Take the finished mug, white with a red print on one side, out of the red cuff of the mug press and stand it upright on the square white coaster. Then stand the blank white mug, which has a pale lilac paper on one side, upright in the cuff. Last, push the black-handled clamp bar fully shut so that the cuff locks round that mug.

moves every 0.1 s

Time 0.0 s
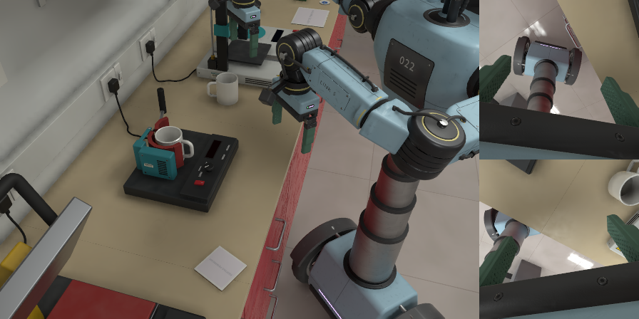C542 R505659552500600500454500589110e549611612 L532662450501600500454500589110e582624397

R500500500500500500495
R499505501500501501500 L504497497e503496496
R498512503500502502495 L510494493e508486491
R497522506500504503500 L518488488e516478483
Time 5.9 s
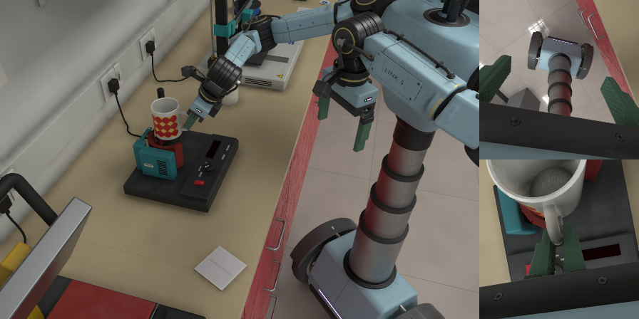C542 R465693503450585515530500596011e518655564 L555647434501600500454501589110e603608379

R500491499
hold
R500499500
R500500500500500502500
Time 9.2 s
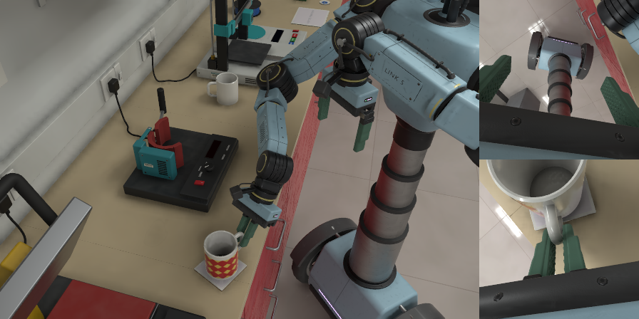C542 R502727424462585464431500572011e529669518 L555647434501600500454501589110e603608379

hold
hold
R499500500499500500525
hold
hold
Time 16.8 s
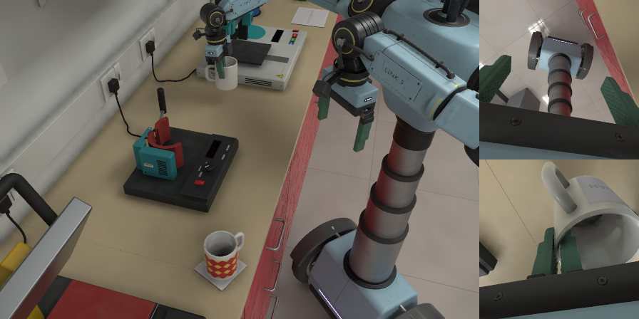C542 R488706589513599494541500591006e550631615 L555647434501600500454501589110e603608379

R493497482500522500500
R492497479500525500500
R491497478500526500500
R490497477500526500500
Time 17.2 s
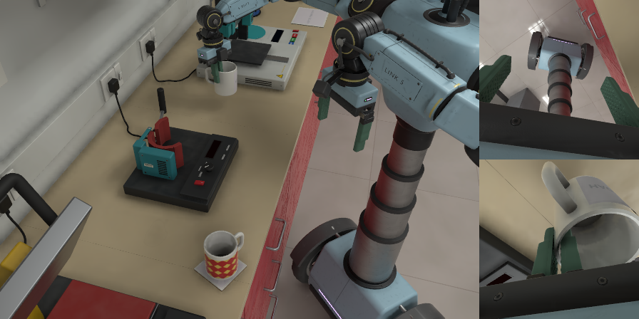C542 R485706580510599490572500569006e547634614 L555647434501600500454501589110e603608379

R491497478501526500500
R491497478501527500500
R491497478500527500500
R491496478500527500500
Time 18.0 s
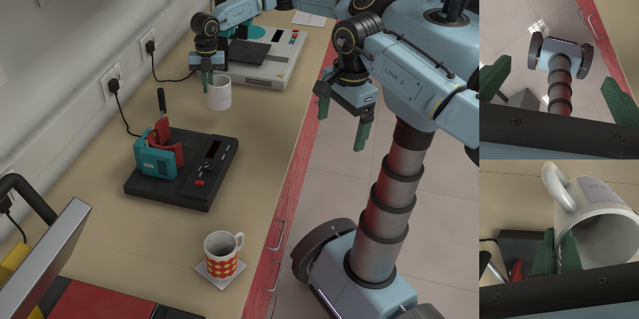C542 R476704561500599486600500495006e540639608 L555647434501600500454501589110e603608379

R491497479500527500500
R491497479500527500500
R491496479500527500500
R491497479500526500500
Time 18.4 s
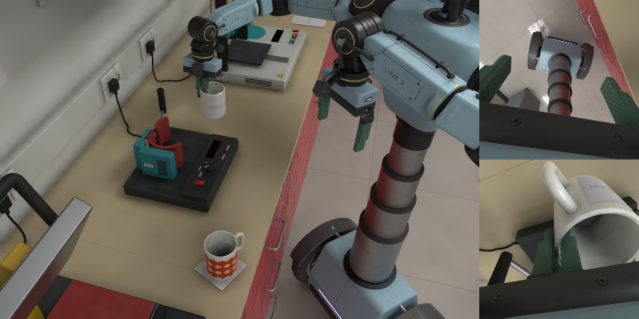C542 R473703553494599487592500461006e536642603 L555647434501600500454501589110e603608379

R491497479500526499500
R491497479500527499500
R491497479500527500500
R492498480500527500500
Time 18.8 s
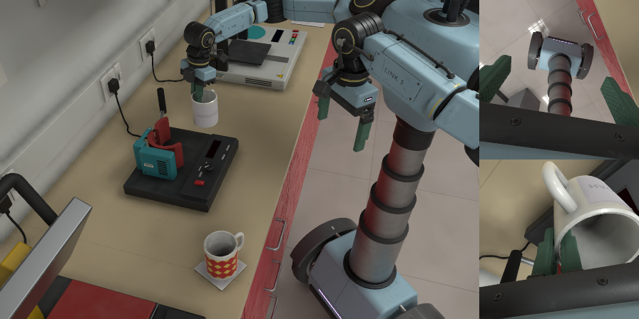C542 R468702544490599491569500428006e531646597 L555647434501600500454501589110e603608379

R491499480500526500500
R491500479500526500500
R492502480499526500500
R492505480499526500500
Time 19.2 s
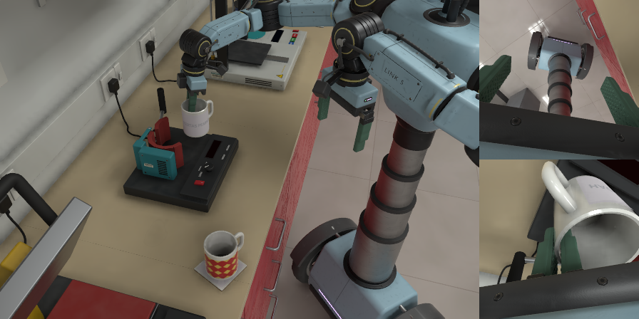C542 R464703535487599495536500407006e527649589 L555647434501600500454501589110e603608379

R492508480500526499500
R490509480500523499500
R488510480500519500500
R485509481500513500500
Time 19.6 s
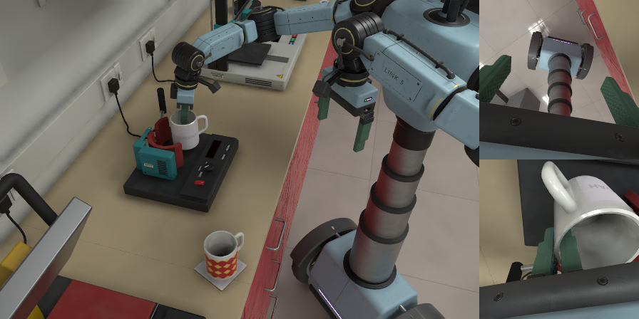C542 R460707527487599500502500400006e522653577 L555647434501600500454501589110e603608379

R482508481499507500500
R482507483
R484507484
R486506487
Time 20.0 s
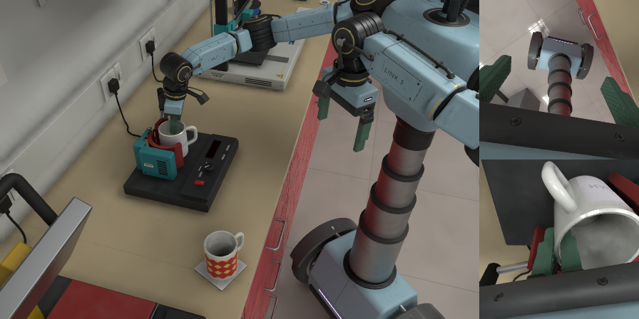C542 R452711518487599500496500400006e518654565 L555647434501600500454501589110e603608379

R490506489
R494505493
R496505495
R498504498
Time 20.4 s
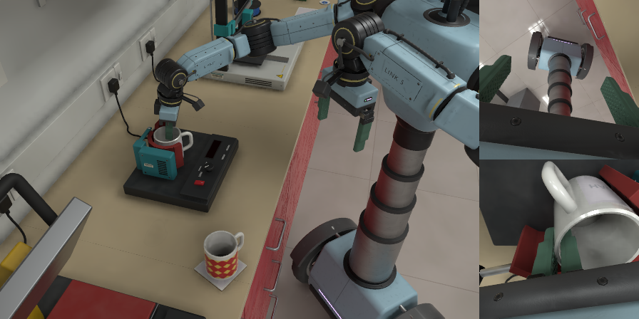C542 R449714516487599500496500400006e517655559 L555647434501600500454501589110e603608379

R500503499
hold
R500502500500500500500
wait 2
R500499500
hold
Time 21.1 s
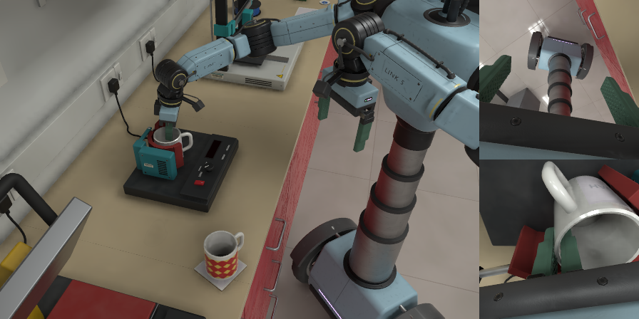C542 R449714516486599500496500400006e517655558 L555647434501600500454501589110e603608379

hold
hold
R500500500500500500524
hold
hold
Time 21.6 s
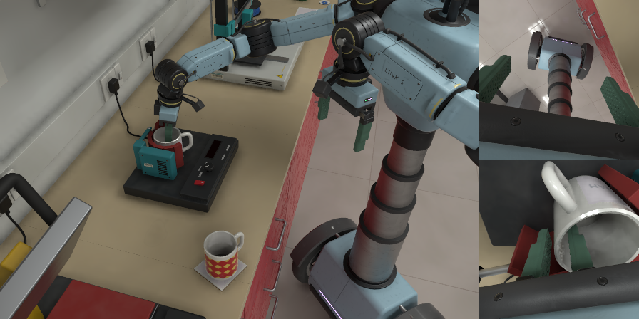C542 R449714516486599500496500400021e517655558 L555647434501600500454501589110e603608379

hold
R500499500
R501494501
R502486501500500500503
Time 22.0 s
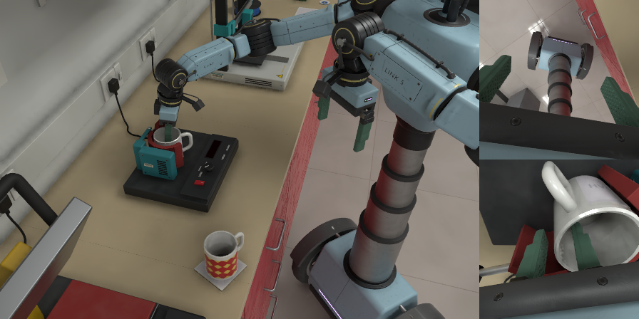C542 R449714516486599500496500400030e517655559 L555647434501600500454501589110e603608379

R502475501
R501467505500498501513
R497464515500493502500
R494465526500488502510
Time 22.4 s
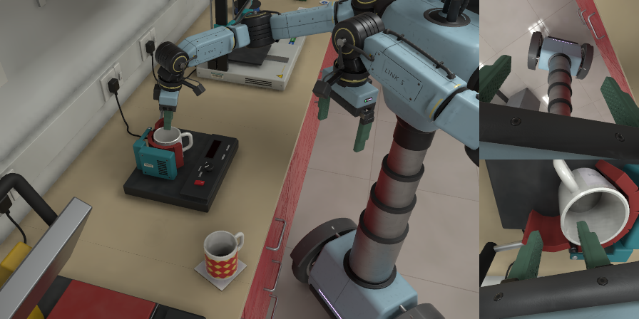C542 R449701519484599500501500400043e517650564 L555647434501600500454500589110e603608379

R491466538499483503500
R489471545498480504500
R488480548499478505500
R488491546499479505500
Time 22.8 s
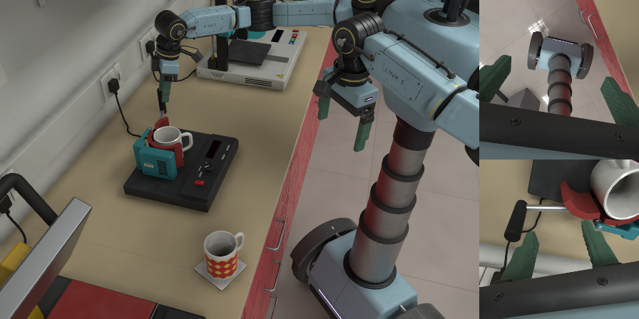C542 R445688537480598493529499404053e520644578 L555647434501600500454500589110e603608379

R489506539499482504500
R490519527499487503503
R492528513500493501500
R494529503500497501500
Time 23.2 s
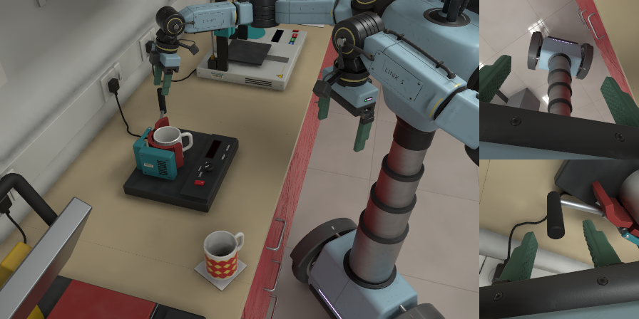C542 R440695549478597488548500412056e522645583 L555647434501600500454500589110e603608379

R495527498
R496521498
R497514499
R499508499500500500460
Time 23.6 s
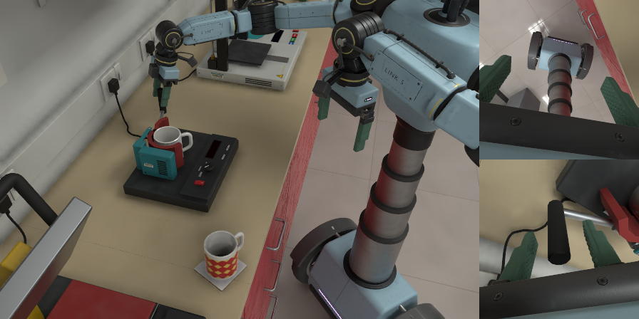C542 R439704549477597487549500413056e522649580 L555647434501600500454501589110e603608379

R500503499500500500460
R500500500500500500460
R500500500500500500463
hold
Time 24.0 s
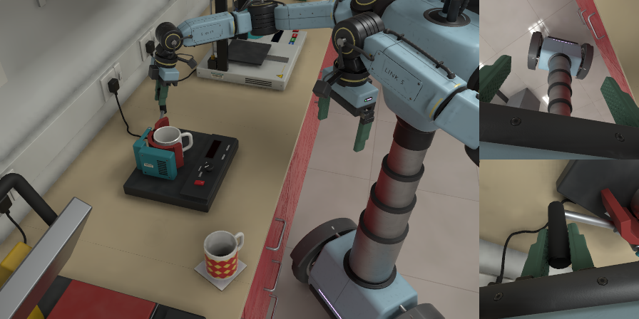C542 R439705549477597487549500413022e522649580 L555647434501600500454501589110e603608379

R500500499
hold
hold
R504500498500503500500
R509500497500508500500
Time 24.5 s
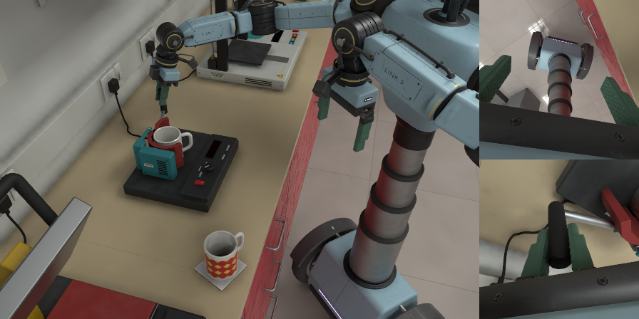C542 R440705549477597488545500411022e522649580 L555647434501600500454501589110e603608379

R516500495500513500500
R521500493500518500500
R525500490500521500500
R526500488500522499500
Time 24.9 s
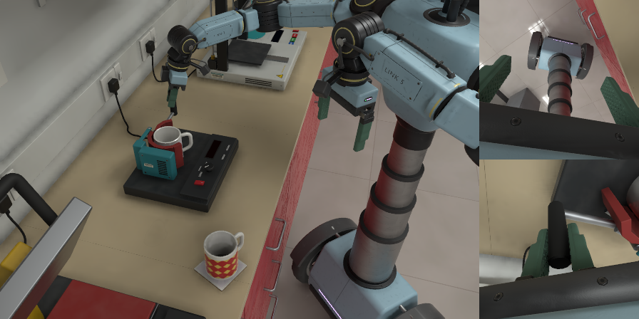C542 R449705546474596495519500402022e526649587 L555647434501600500454501589110e603608379

R525500485500523499500
R524500483500522499500
R521500483500520499500
R518500483500519499500
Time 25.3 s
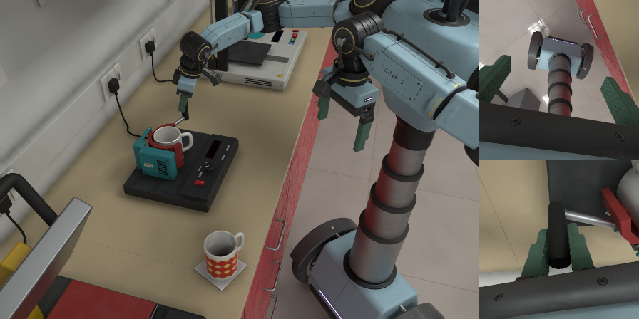C542 R458705540474596504486500401022e527650589 L555647434501600500454501589110e603608379

R514500485500516499500
R511500487500512499500
R508500490500509500500
R506500492500506500500
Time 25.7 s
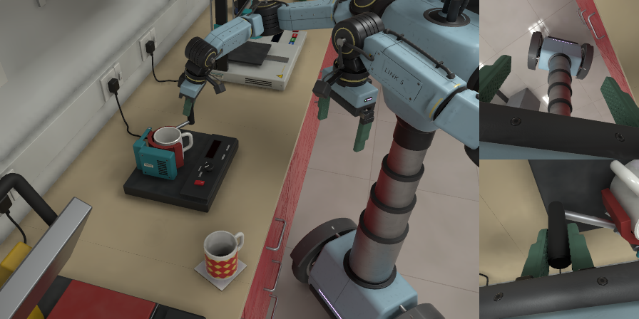C542 R462705535475596508470500405022e526652586 L555647434501600500454501589110e603608379

R503500495500504500500
R503500496499503500500
hold
hold
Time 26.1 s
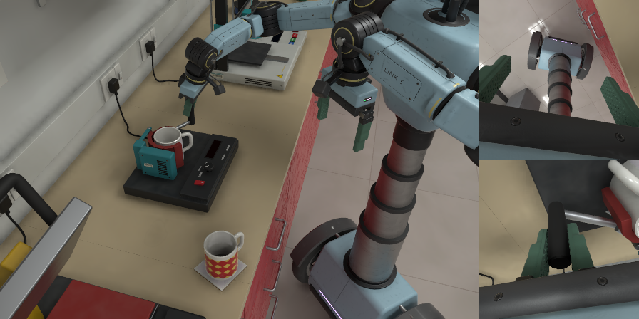C542 R463705535475596509465500406022e526652586 L555647434501600500454501589110e603608379

hold
R501499499500500500500
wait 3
R500500500
hold
hold
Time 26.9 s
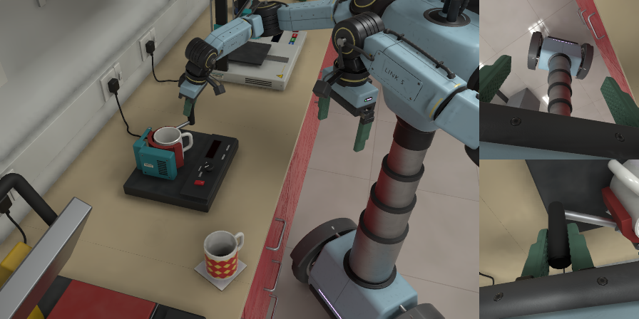C542 R463705535475596509465500406022e526652586 L555647434501600500454501589110e603608379

hold
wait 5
R500500500500500500538
hold
hold
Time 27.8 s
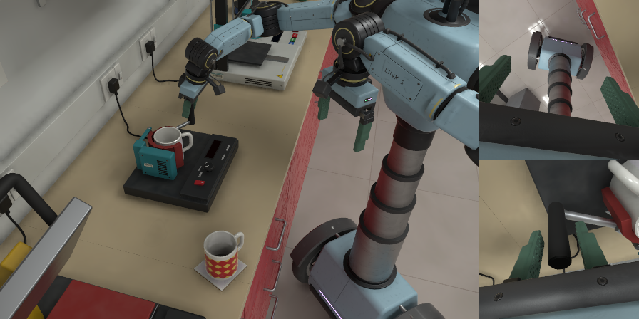C542 R463705535475596509465500406047e526652586 L555647434501600500454501589110e603608379

hold
hold
hold
R501498499500500500529
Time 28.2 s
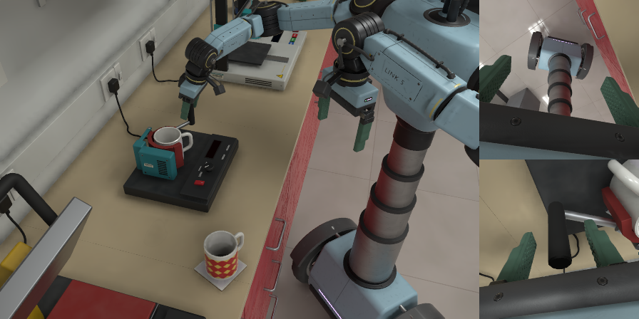C542 R463705535475596509465500406060e526652586 L555647434501600500454501589110e603608379

R503493497
R505484495500500500540
R506475496500500500528
R509469498
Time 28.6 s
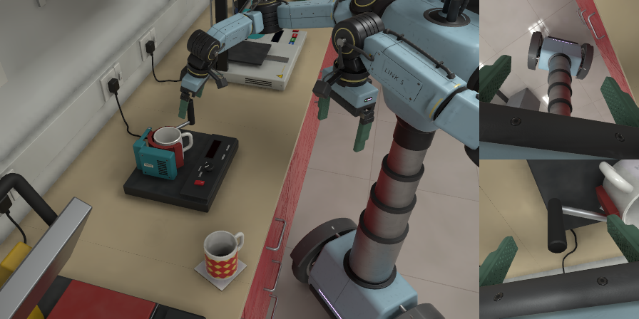C542 R465696533475596509465500406110e525650586 L555647434501600500454501589110e603608379

R515465500
R521462502
R527461503500500499500
R531462503
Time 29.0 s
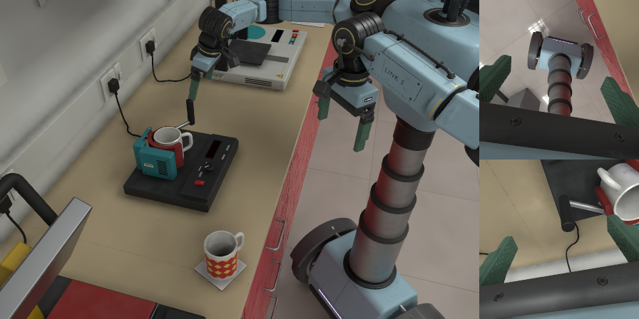C542 R475680534475597509465500406110e526645590 L555647434501600500454501589110e603608379

R531463504
R526469504
R519478502
R511487501e502492505
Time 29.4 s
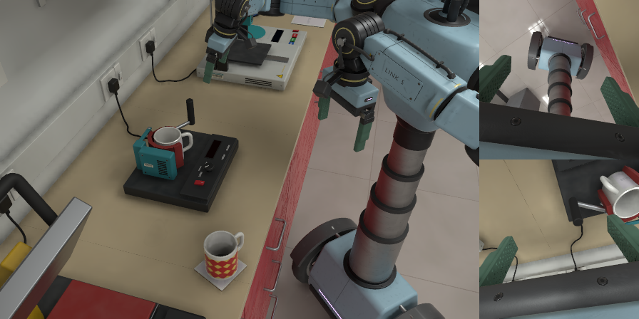C542 R485668535476597509465500406110e528640594 L555647434501600500454501589110e603608379

R505495500e501493503
hold
hold
hold
